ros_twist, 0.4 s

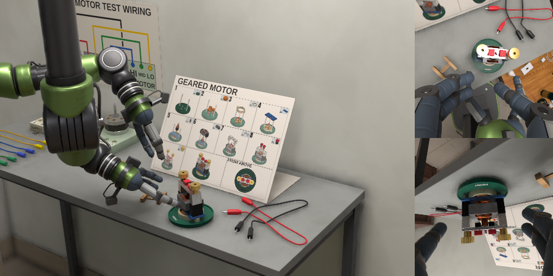R 375 -65 90, 79 -18 -59, 22 98 0, 107, tips 0 -63 145, 12 61 146, -12 61 146. L 387 -25 184, 24 -20 -95, -24 -96 14, 28, tips 0 23 145, 12 -22 147, -12 -22 147. Base. Camera -417 -1299 855, 55 73 -39, 79 -61 -4

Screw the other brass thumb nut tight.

right_twist: {linear: {x: -0.011, y: 0.002, z: 0.009}, angular: {x: 0.00, y: 0.00, z: 0.00}}
right_gripper: {position: 0.108}
right_thumb: {thumb_x: 0.000, thumb_y: 0.000, thumb_z: 0.000}
right_index: {index_x: 0.000, index_y: 0.000, index_z: 0.000}
right_middle: {middle_x: 0.000, middle_y: 0.000, middle_z: 0.000}
left_twist: {linear: {x: -0.021, y: 0.044, z: -0.001}, angular: {x: -0.08, y: -0.02, z: 0.18}}
left_gripper: {position: 0.028}
left_thumb: {thumb_x: 0.000, thumb_y: 0.000, thumb_z: 0.000}
left_index: {index_x: 0.000, index_y: 0.000, index_z: 0.000}
left_middle: {middle_x: 0.000, middle_y: 0.000, middle_z: 0.000}
cmd_vel: {linear: {x: 0.000, y: 0.000}, angular: {z: 0.000}}
